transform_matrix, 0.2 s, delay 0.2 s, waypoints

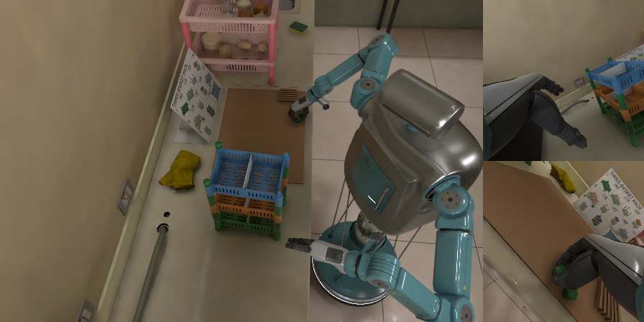R 142 -531 27, 0 0 -100, 95 -30 0, 18, tips 15 28 124, 22 61 126, 4 61 125. L 483 201 395, 18 -50 -84, -79 44 -43, 96, tips 16 13 123, 21 -104 125, 4 -107 125. Base. Camera 749 546 1418, -16 -56 -81, -93 35 -6
right matrix: 0.302 0.953 -0.003 0.142 0.953 -0.302 0.003 -0.531 0.002 -0.004 -1.000 0.027; gripper: 0.018; thumb: 0.015 0.028 0.124; index: 0.022 0.061 0.126; middle: 0.004 0.061 0.125
left matrix: -0.591 -0.787 0.179 0.483 -0.741 0.442 -0.505 0.201 0.318 -0.431 -0.844 0.395; gripper: 0.096; thumb: 0.016 0.013 0.123; index: 0.021 -0.104 0.125; middle: 0.004 -0.107 0.125
base: 0.000 0.000 0.000

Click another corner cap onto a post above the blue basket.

right matrix: 0.294 0.956 0.004 0.142 0.956 -0.294 -0.001 -0.531 0.000 0.005 -1.000 0.067; gripper: 0.004; thumb: 0.016 0.038 0.122; index: 0.021 0.053 0.123; middle: 0.004 0.059 0.124
left matrix: -0.593 -0.786 0.176 0.482 -0.739 0.445 -0.506 0.201 0.319 -0.430 -0.844 0.395; thumb: 0.016 0.012 0.122; index: 0.021 -0.105 0.124
